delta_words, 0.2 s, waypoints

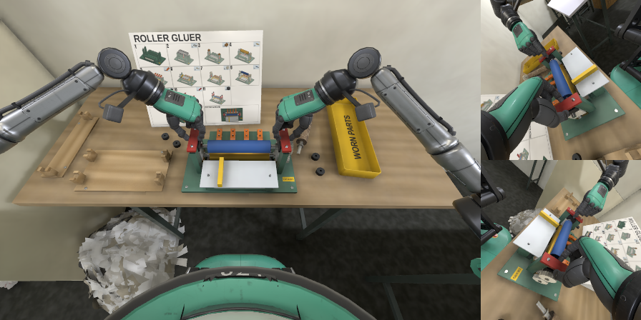R 123 377 323, -2 100 1, -100 -2 2, 8, tips 15 32 124, 15 65 125, 6 45 62, -10 42 56, -22 42 51. L -129 378 325, 1 100 3, -100 1 -1, 9, tips 15 -30 124, 16 -63 125, 6 -45 63, -10 -43 56, -22 -42 51. Base. Head 0 50. Camera 1299, 0 84 55, 100 0 0

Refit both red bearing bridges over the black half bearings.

R right 2 up 1 close 8t502515495i502485495m500500500r500500500l501499501 L right 1 up 1 away 1 close 9t501483495i502517494m500500500r500501500l501500500 B500500500
